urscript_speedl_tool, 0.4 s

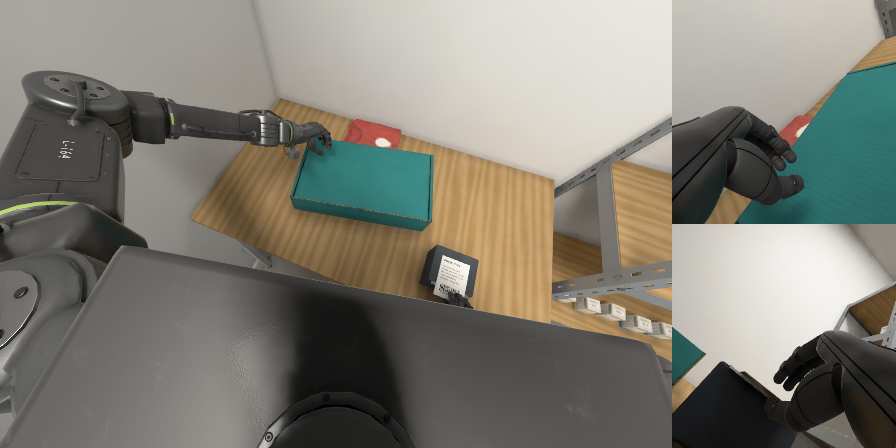R 294 611 58, 36 39 85, 16 -92 36, 16, tips 13 28 103, 18 56 105, 4 57 105, -10 57 103, -23 59 92. L -35 530 485, 36 93 5, -68 30 -67, 13, tips 13 -26 105, 18 -52 106, 3 -52 105, -11 -53 102, -23 -55 91. Base. Camera 1491, 0 91 41, 100 0 0

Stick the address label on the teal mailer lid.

speedl(in_tool([0.001, 0.004, 0.020, 0.00, 0.00, 0.00]), a=5) # right
rq_move(214) # right
set_thumb([0.000, 0.009, -0.001]) # right
set_index([0.000, -0.008, -0.001]) # right
set_middle([-0.001, -0.003, 0.000]) # right
set_ring([0.000, -0.003, 0.000]) # right
set_little([0.000, -0.003, 0.000]) # right
speedl(in_tool([0.000, 0.000, 0.000, 0.00, 0.00, 0.00]), a=5) # left
rq_move(214) # left
set_thumb([0.000, 0.000, 0.000]) # left
set_index([0.000, 0.000, 0.000]) # left
set_middle([0.000, 0.000, 0.000]) # left
set_ring([0.000, 0.000, 0.000]) # left
set_little([0.000, 0.000, 0.000]) # left
set_base([0.000, 0.000, 0.000])
